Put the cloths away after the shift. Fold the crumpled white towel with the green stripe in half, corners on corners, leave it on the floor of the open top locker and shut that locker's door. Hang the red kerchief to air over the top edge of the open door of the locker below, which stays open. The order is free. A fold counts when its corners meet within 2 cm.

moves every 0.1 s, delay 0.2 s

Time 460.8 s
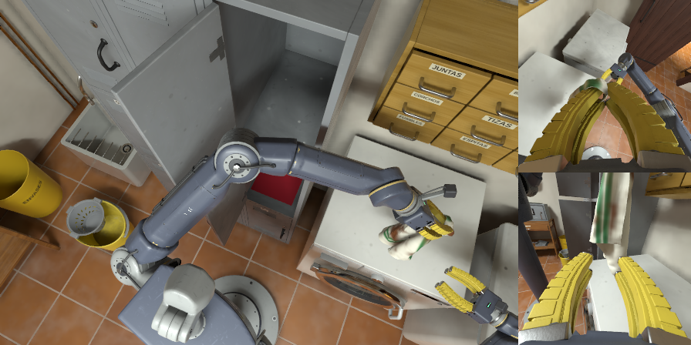C567 R644780280425505566567507574039e613775199 L617717303576558473497460408000e488670334

R497499506496500516500
R496499506496500518497
R496499507496500519500
R497500507495500519500
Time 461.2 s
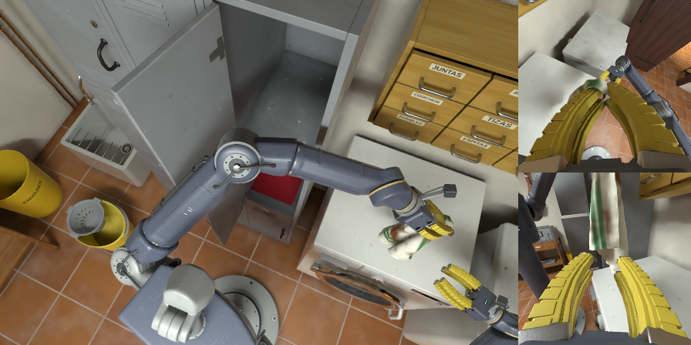C567 R643779282426492566563526573037e612780201 L617717303576558473497460408000e488670334

R497499507495500518500
R497499507496500518500
R497499506496500518500
R497500507495500518500
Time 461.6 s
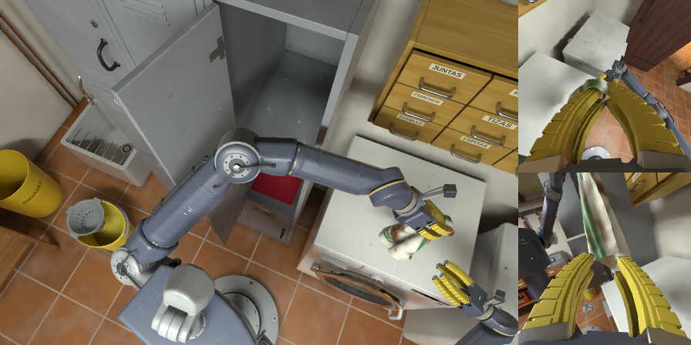C567 R642779285430477567553546571036e609786202 L617717303576558473497460408000e488670334

R497500507495498518500
R497501507496497518500
R497501507496496518500
R496501507496495518500
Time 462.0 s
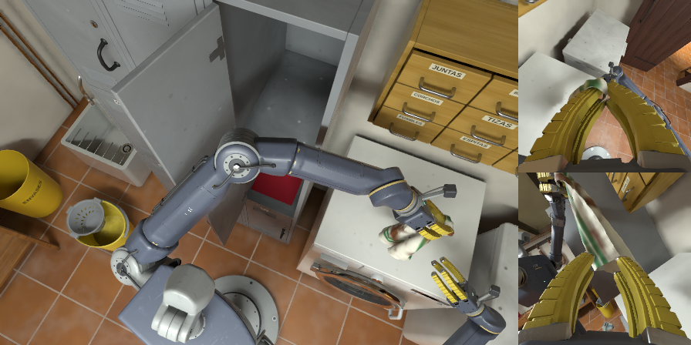C567 R641779288436464568537563568036e606792202 L617717303576558473497460408000e488670334

R496501508496494517500
R496502508496493517500
R496502508496492517500
R496502507496492517500
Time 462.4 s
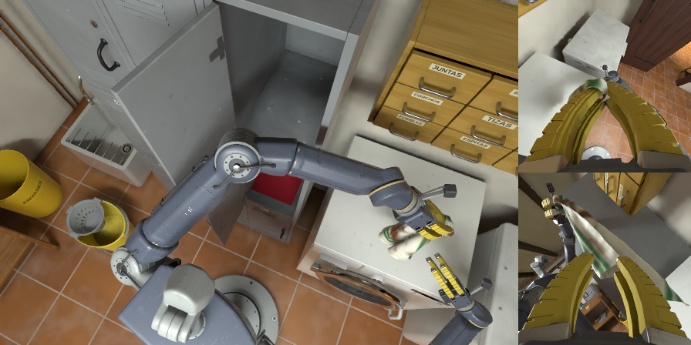C567 R639779291441452565513573567036e604796204 L617717303576558473497460408000e488670334

R496502508497493517500
R496502508497493517500
R496502507496492517500
R496502507496492517500
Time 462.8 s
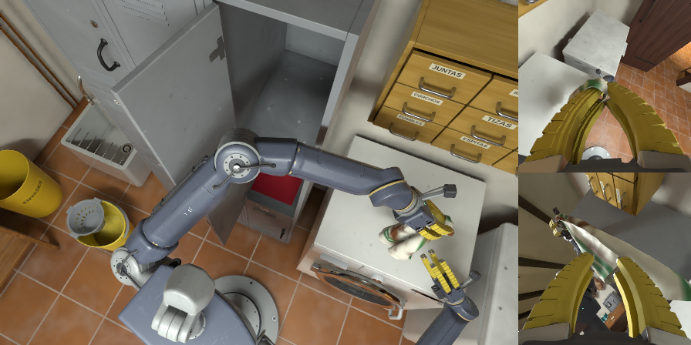C567 R637780294447441561487577563036e601801206 L617717303576558473497460408000e488670334

R497501507497493516500
R497501507497494514500
R497501505497495511500
R498501504498496509500
